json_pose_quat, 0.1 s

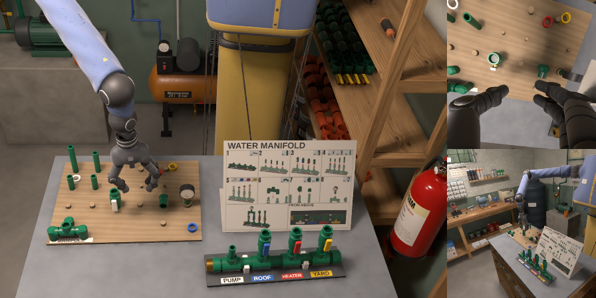R 736 -340 977, -2 7 -100, -31 95 7, 49, tips 0 -36 176, 15 35 178, -15 35 178. Base. Camera 1747 -44 2092, -73 -3 -68, -8 100 5
{"arm": {"position": [0.736, -0.340, 0.977], "rotation": [0.002, 0.158, -0.987, -0.035], "gripper": 0.049, "thumb": [0.000, -0.036, 0.176], "index": [0.015, 0.035, 0.178], "middle": [-0.015, 0.035, 0.178]}, "base": [0.000, 0.000, 0.000]}

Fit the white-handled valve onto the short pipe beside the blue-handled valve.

{"arm": {"position": [0.718, -0.386, 0.965], "rotation": [0.003, 0.158, -0.987, -0.035]}}
